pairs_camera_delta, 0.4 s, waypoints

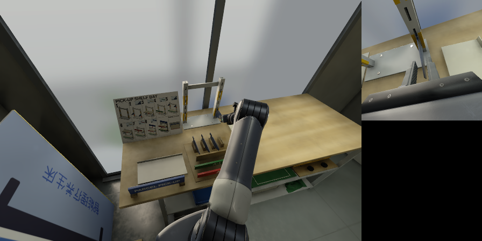R 298 -26 1041, -19 -8 98, 97 -16 17, 24. Base. Camera 783, 0 -74 -67

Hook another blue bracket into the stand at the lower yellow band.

position x=-7 y=+16 z=-72 rotation rx=+1.4 ry=+3.2 rz=-0.7
